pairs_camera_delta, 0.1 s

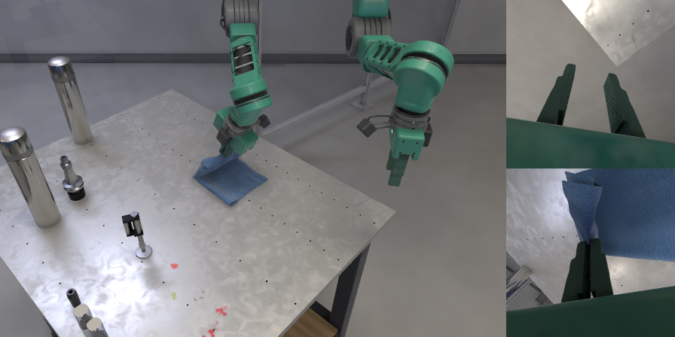R -78 -38 1126, -30 49 82, 63 75 -22, 4. L 291 16 873, 0 77 64, 17 -63 76, 40. Base. Camera 770, 0 -77 -64

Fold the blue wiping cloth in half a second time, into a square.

R: position x=+5 y=+10 z=+0 rotation rx=+1.1 ry=-0.9 rz=+1.1 grip=+2 | L: position x=+0 y=+0 z=+0 | base forward=+0 left=+0 turn_left=+0.0
